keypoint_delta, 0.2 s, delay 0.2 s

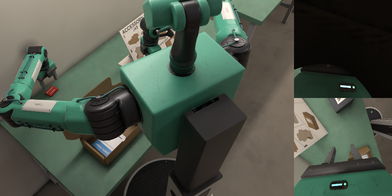R 13 914 897, 0 100 1, 49 1 -87, 50. L -517 1089 917, 0 100 0, 55 0 83, 70. Base. Camera 2017, 0 80 60, 100 0 0

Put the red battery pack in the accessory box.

R500500501499501500499500500 L490539497499499513501499488 B500500500
